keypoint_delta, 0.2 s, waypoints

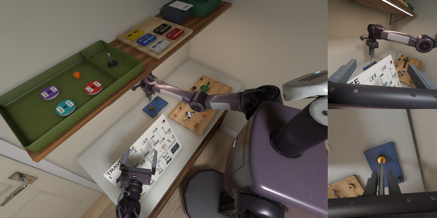R -142 828 694, 0 100 0, -57 0 82, 19. L -124 642 234, 13 8 99, 99 -3 -13, 110. Base. Camera 988, -4 81 58, 100 5 0

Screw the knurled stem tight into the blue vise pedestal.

R501500500509499511487499487 L500500500500500500500500500 B500500500
